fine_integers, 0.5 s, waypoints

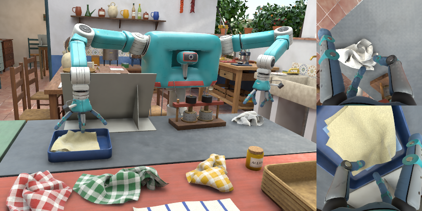R 422 -591 63, -1 0 -100, -100 -9 1, 30, tips 0 -22 123, 96 0 109, 0 22 123, -95 0 109. L 386 289 117, -3 0 -100, 99 11 -3, 27, tips 0 20 123, 95 0 110, 0 -20 123, -96 0 109. Base. Camera 1489 -644 452, -91 32 -26, 32 95 4
42164,-59083,6322,23128,-21113,-137,3021,0,-2192,12328,9591,0,10868,0,2169,12336,-9479,0,10911,38649,28881,11686,-20771,-23273,363,2731,0,2038,12293,9479,0,10988,0,-2033,12318,-9563,0,10855,0,0,0

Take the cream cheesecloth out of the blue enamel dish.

42112,-59384,3087,23134,-21098,-132,3034,0,-2202,12328,9653,0,10795,0,2181,12332,-9440,0,10945,38655,28879,11680,-20770,-23270,365,2749,0,2111,12263,9633,0,10834,0,-2083,12297,-9592,0,10830,-4,0,0
